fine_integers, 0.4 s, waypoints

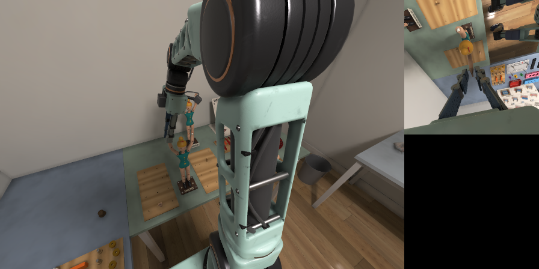R 457 35 386, 1 26 -96, -100 0 -1, 21. Base. Camera -3 100 766, 70 -32 -64, -41 -91 0
45728,3547,38596,-20732,20767,2687,2135,0,0,0

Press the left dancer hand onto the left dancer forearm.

45729,3505,39047,-20726,20778,2707,2138,6,-3,-1
